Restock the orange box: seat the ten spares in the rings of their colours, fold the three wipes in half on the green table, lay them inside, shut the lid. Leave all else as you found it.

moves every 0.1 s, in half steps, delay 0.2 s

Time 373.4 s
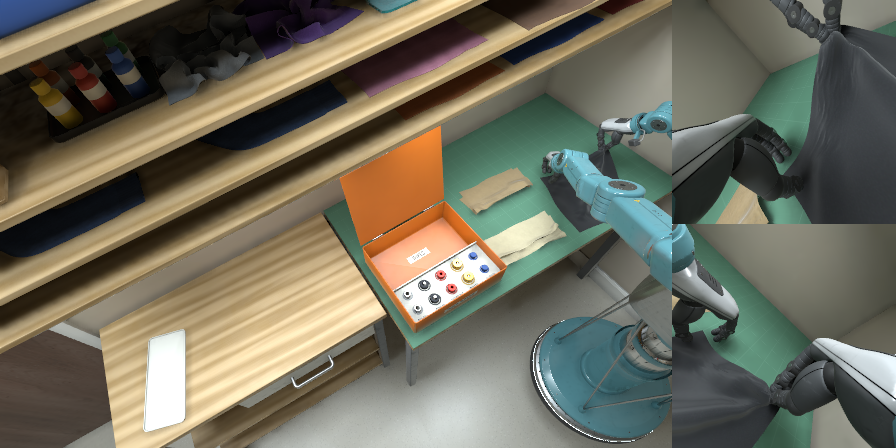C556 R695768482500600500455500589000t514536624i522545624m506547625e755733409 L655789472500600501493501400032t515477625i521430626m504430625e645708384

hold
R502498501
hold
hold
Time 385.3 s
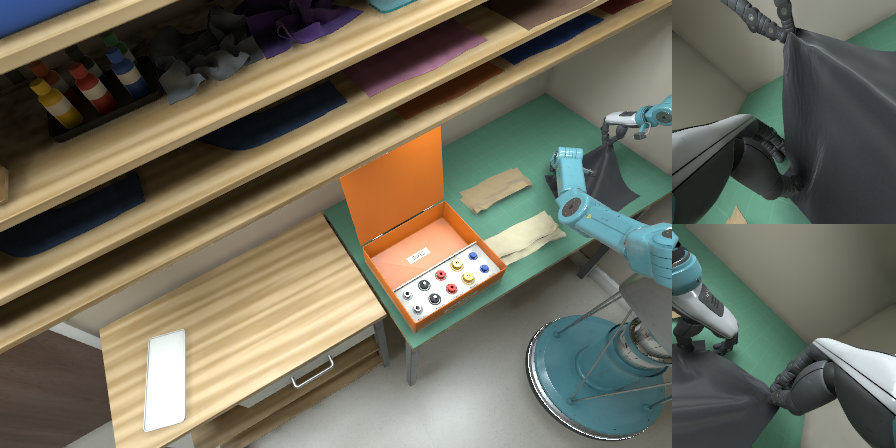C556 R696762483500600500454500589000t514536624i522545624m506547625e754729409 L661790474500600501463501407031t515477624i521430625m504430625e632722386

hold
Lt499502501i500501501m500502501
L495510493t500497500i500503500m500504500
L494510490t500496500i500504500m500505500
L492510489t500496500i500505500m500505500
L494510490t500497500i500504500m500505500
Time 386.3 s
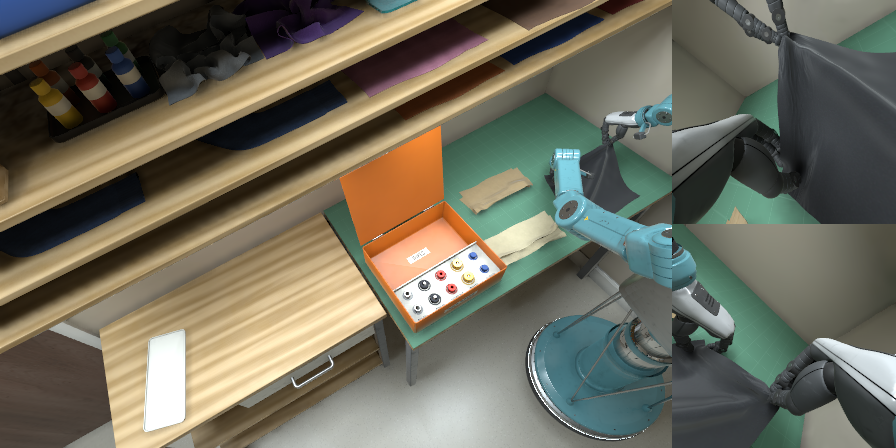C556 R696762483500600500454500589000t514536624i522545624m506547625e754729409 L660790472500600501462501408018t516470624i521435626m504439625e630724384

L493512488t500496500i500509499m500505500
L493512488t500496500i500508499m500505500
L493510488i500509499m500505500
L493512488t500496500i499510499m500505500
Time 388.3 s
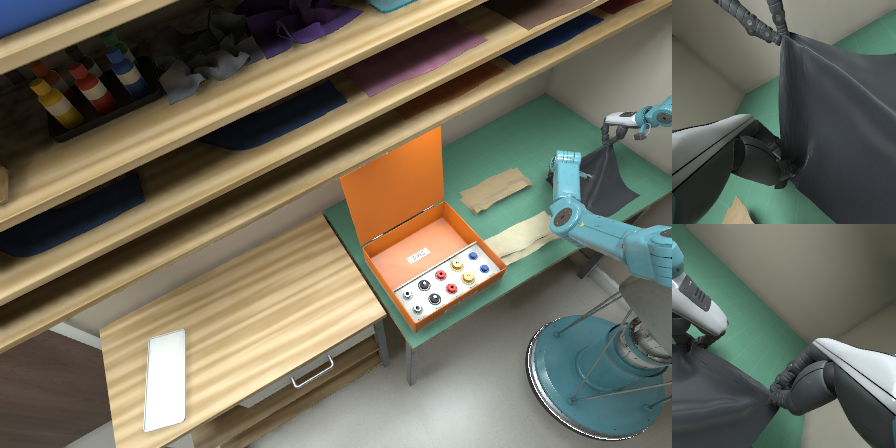C556 R696763483500600501454499589000t514537624i522545624m506547625e755730408 L659790469500600500465500406000t516459624i524450626m502454625e627726381

R506502483505500503500 L487466485499474502500
R506502483 L491466482500474500500
R503500484503500504500 L494466481502474501500
R503500484503500504500 L493470479502474501500
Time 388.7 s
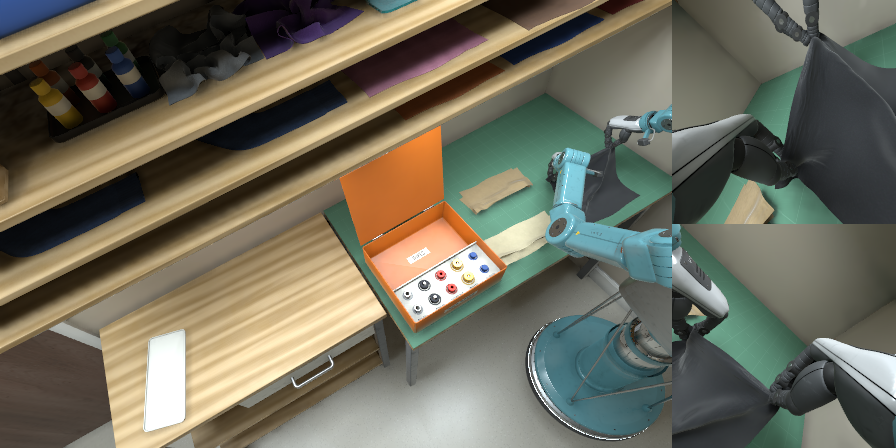C556 R697763479498600505455495589000t514536624i522545624m506547625e757732405 L656783466500600500482499402000t516459624i524450626m503454625e624730376

R504500482504500502500 L494468479504476500500
R504502482504500502500 L497468479506476501500
R504502482 L498468477506476501500
R503502484502500501500 L499470475504476500500e500512482
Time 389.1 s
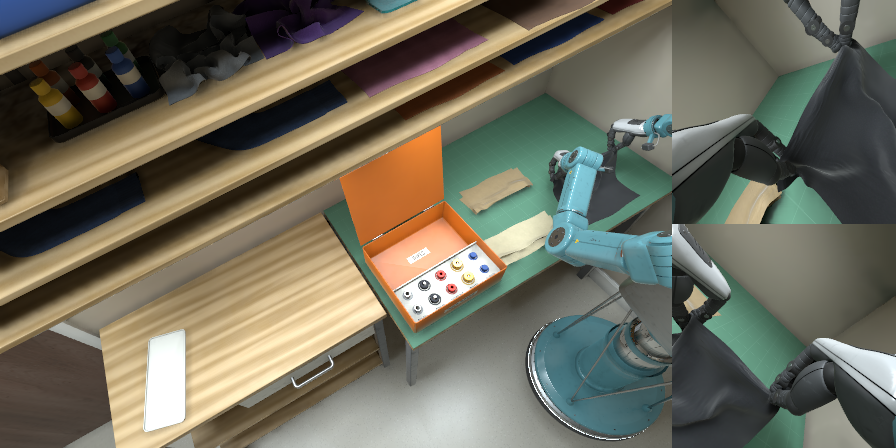C556 R698763475496600507455492589000t514536624i522545624m506547625e761735401 L655775461499600503503503400000t515457624i523451625m502454625e623734370

R502500483504500502500 L500472473504474500500e492506489
R503502481 L502478470504474500500e492506489
R504500482504500502500 L502480468505474503500
R504502482 L506482465505476503500
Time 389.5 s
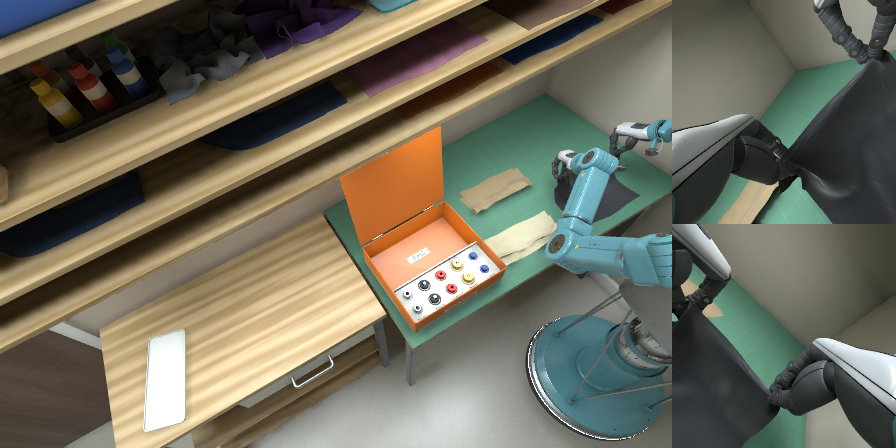C556 R698763472495599509455490589000t514536624i522545624m506547625e763737397 L655769455499600507521507403000t515457624i523451625m502454625e623736367

R503502484502500501500 L509484464505476503500
R503502486502500501500 L506486465504478502500
R504502487504500502500 L506490470504482502500
R503500490 L505494476504486502500
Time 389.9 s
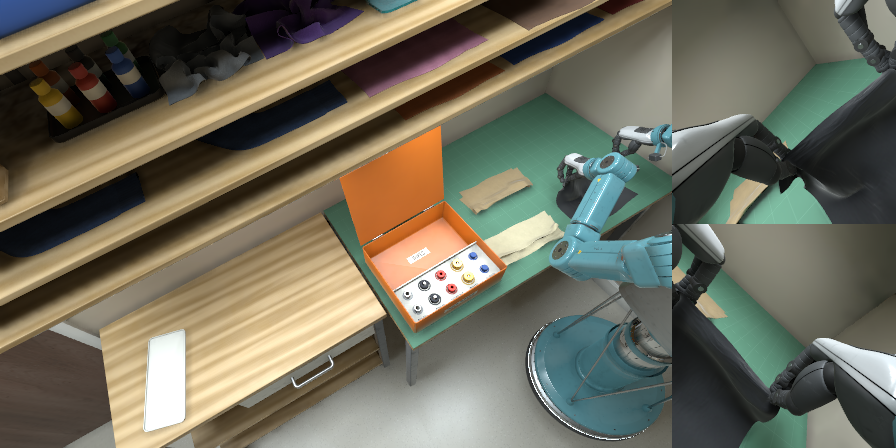C556 R699763468494599511455488589000t514536624i522545624m506547625e764738394 L656766448496599510538511408000t515457624i524451625m502454625e626739362

R502500492 L504496482502490501500
R500500496 L501498489502494501500
L500500496
L499500497500498500500
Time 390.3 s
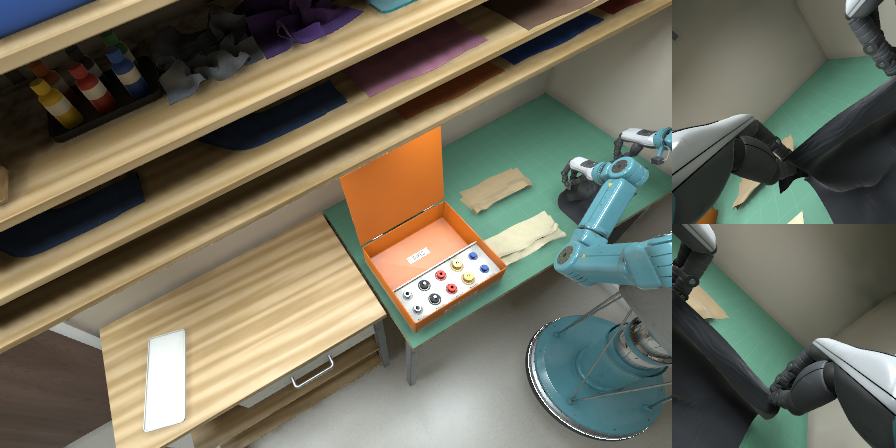C556 R699763466494599512455486588000t514536624i522545624m506547625e765739393 L657765444494599512544513411000t515457624i524451625m502454625e628741360

L500500500
R502500501
hold
Re489506490
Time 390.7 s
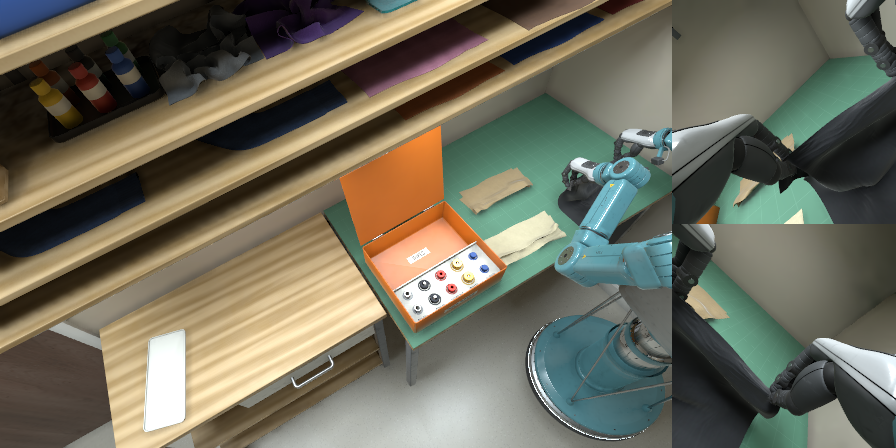C556 R699763466494599512455486588000t514536624i522545624m506547625e766739393 L657765444494599512545513412000t515457624i524451625m502454625e628741360

Re473514478
Re471516477 L498500499
hold
hold
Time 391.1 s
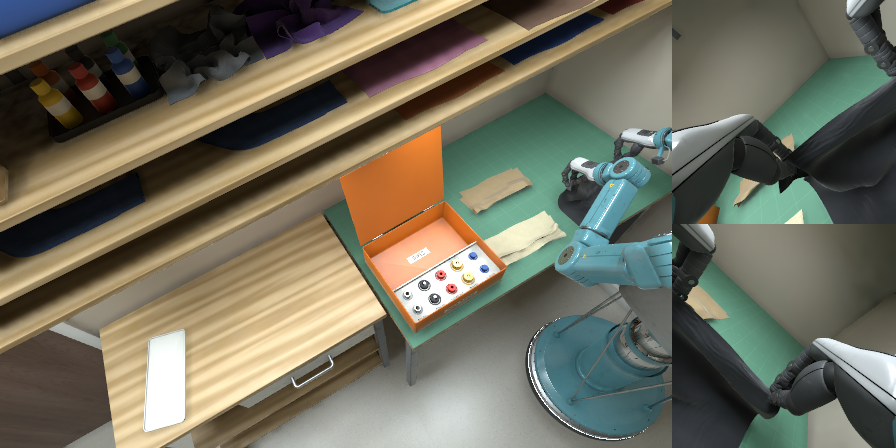C556 R699763466493599512455486588000t514536624i522545624m506547625e761741389 L657765444494599512545513412000t515457624i524451625m502454625e628741360

hold
R505504494503500499500 L505502494502500501500
R512506486506498501500 L512504486504500502500
R518512478507498504500 L520508477507500504500
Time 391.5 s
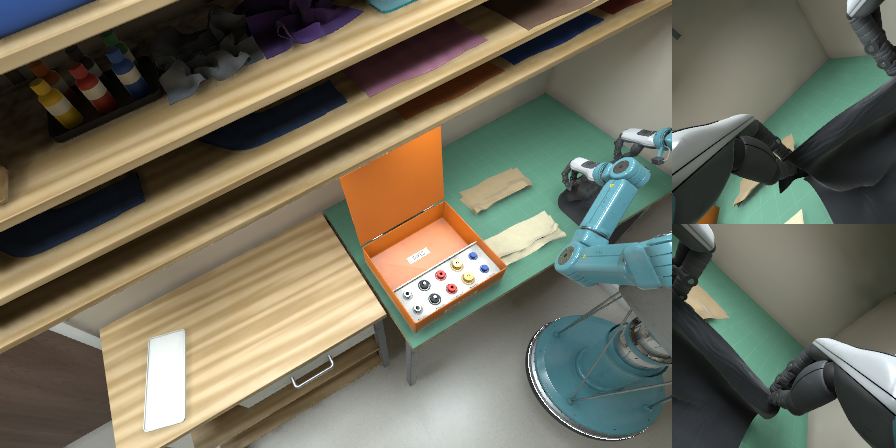C556 R699763466493599512455486588000t514536624i522545624m506547625e761742389 L657765444494599512545513412000t515457624i524451625m502454625e628741360

R522514473509500504500 L525510472509500504500
R523518471509500504500 L526514470511500505500
R523522471511498505500 L524516469511500505500
R522524473511498505500 L526520470511498505500e504508478
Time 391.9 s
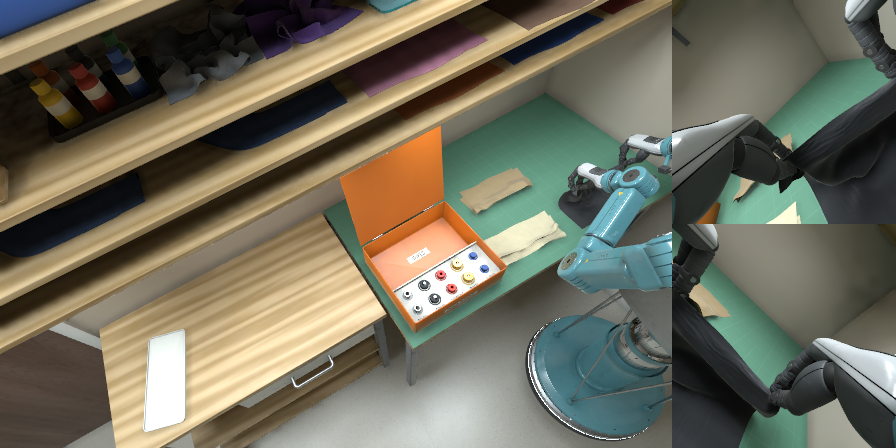C556 R704766461491598518455479587000t514536624i522545624m506547625e767744380 L662767439491598518545520413000t515457624i524451625m502454625e630743355

R521524475513498506500 L525522472511498505500
R519528476513498506500 L521524475512498508500
R519530476513498506500 L521528475512498508500
R518530478513498506500 L521530475513498506500
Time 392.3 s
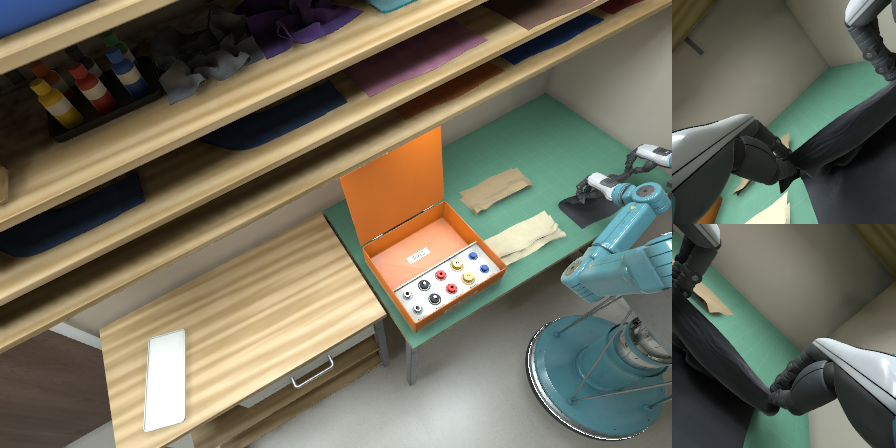C556 R708772456486595527455470584000t514536624i522545624m506547625e774745370 L667771433486596526544530415000t515457624i524451625m502454625e631745350

R518530478513498506500 L519532476513500506500
R515532478513500506500 L514532476513500506500
R513534478510500507500 L511534477511500505500
R510532480510500507500 L511530481509500504500
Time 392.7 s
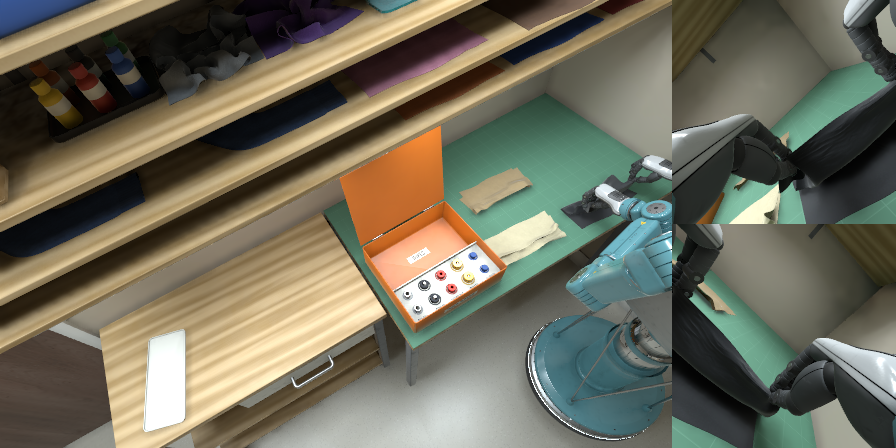C556 R711777452482592534455462581000t514536624i522545624m506547625e778744363 L670777429482592533543538418000t515457624i523451625m503454625e633746346

R509526487509500504500 L510526485509500504500
R505520489507500504500 L505520489507500504500
R504514493 L504516493505500503500
R503510495502500501500
